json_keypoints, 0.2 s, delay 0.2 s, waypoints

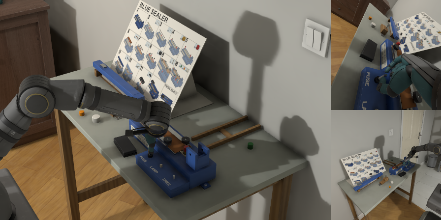R 540 -64 57, -3 2 -100, 49 87 0, 7, tips 15 25 90, 15 54 92, 5 36 62. Base. Camera -109 -1179 1018, 45 71 -54, 85 -53 0
{"arm": {"points": [544.3, -66.3, 177.0, 533.6, -75.5, 57.1, 547.0, -51.6, 57.2], "thumb": [14.9, 24.9, 90.2], "index": [14.9, 53.7, 91.5], "middle": [5.4, 36.2, 62.0]}, "base": [0.0, 0.0, 0.000]}

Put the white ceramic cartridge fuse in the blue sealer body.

{"arm": {"points": [542.3, -66.0, 193.0, 533.1, -75.8, 73.0, 546.3, -52.1, 73.1], "thumb": [15.0, 24.9, 90.2], "index": [14.9, 53.7, 91.4], "middle": [5.4, 36.4, 61.8]}, "base": [-0.1, -0.1, 0.000]}
